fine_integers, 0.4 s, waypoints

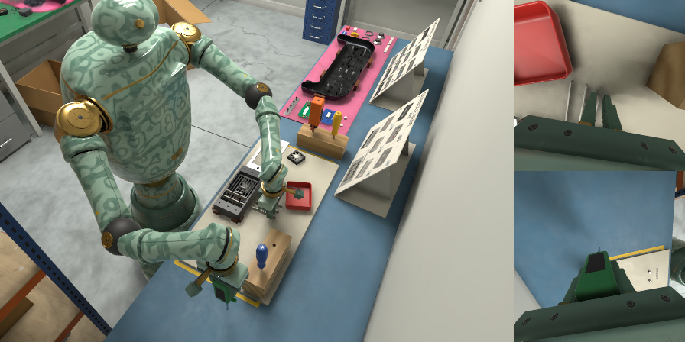R 563 -359 191, -1 0 -100, -100 1 1, 42. L 526 -9 35, 0 0 -100, 0 -100 0, 12. Base. Camera 803 -659 1057, -30 59 -75, 89 46 1
56324,-35850,19087,22042,-22285,-101,4188,52583,-917,3507,-31375,42,-65,1191,0,0,0

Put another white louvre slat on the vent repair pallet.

56300,-35833,19210,22043,-22287,-92,3154,51108,-742,7163,-31391,41,-70,1191,7,-6,-1
